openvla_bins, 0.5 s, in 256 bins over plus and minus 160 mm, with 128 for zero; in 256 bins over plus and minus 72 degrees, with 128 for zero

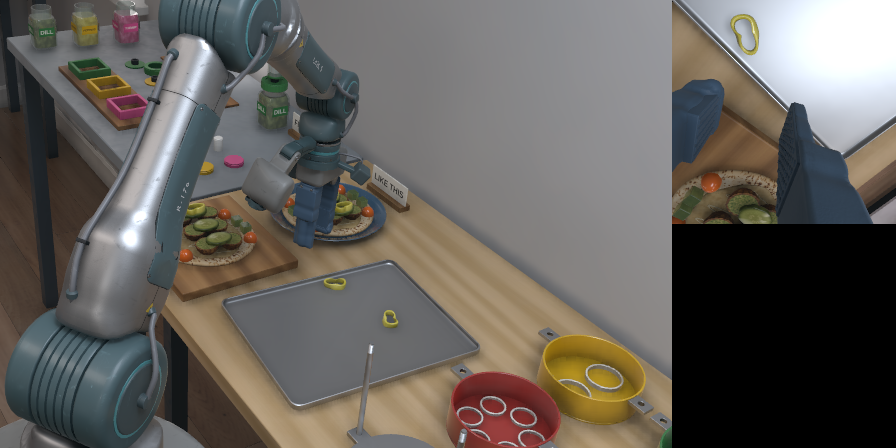R -49 22 1430, -15 88 44, -48 33 -81, 42. Base. Camera 868, 9 -85 -52

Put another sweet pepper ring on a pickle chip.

204 172 96 130 106 114 120 128 128 128
